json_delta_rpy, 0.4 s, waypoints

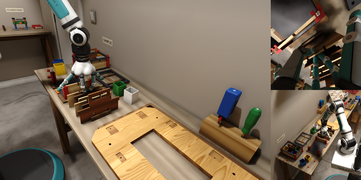R 397 -342 78, 0 0 -100, -17 -99 0, 12, tips 0 -14 146, 113 -37 129, 8 11 147, -8 11 147, -113 -37 129. Base. Camera 19 -942 484, 68 53 -51, 64 -77 7

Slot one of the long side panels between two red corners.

{"arm": {"position": {"x": 0.1, "y": -0.2, "z": -2.5}, "rotation": {"roll": -0.1, "pitch": -0.1, "yaw": 0.0}, "grip": 0.07, "thumb": {"thumb_x": 0.0, "thumb_y": 1.4, "thumb_z": 0.5}, "index": {"index_x": -0.5, "index_y": -0.1, "index_z": 0.5}, "middle": {"middle_x": -0.9, "middle_y": -1.5, "middle_z": 0.0}, "ring": {"ring_x": 0.9, "ring_y": -1.5, "ring_z": 0.0}, "little": {"little_x": 1.0, "little_y": 0.5, "little_z": 0.7}}, "base": {"forward": 0.0, "left": -0.2, "turn_left": 0.0}}
